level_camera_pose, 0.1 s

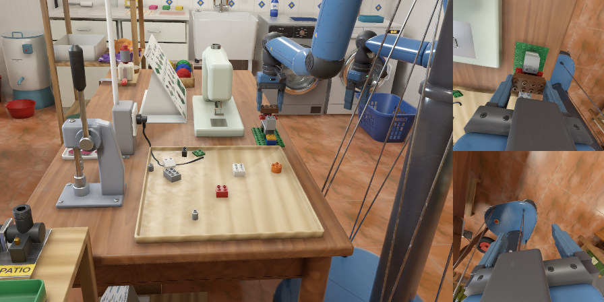R 494 472 1432, 0 100 0, 73 0 68, 94. L 169 480 1377, 0 100 0, 100 0 8, 63. Base. Camera 1353, 2 43 90, 100 -4 0
R623618608500600500573500568094 L542620594500600500600500508063 B500500500

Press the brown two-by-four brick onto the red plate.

L542623595500600500600500508052
